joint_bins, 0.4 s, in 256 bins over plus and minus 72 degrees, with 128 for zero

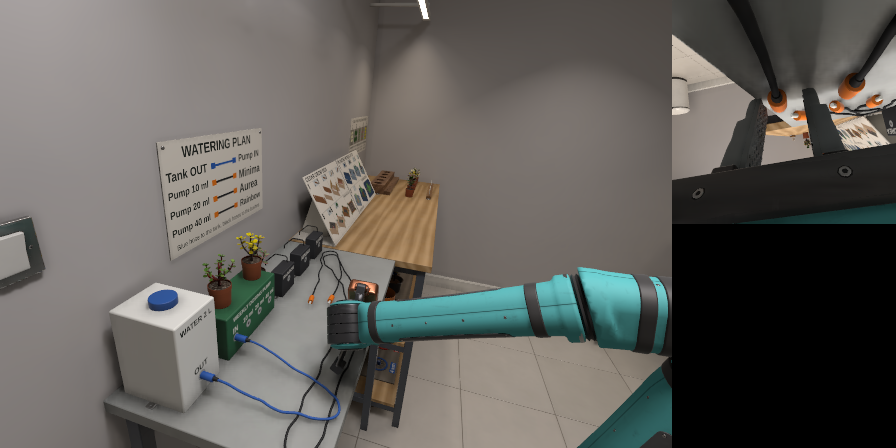R joints 29 -19 136 -56 64 104, 327 -337 867, -22 -73 -64, 96 -28 0, 32. Camera 435 368 1420, -4 -93 -35, -100 2 6

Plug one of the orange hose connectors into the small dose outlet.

128 128 128 128 128 128 1
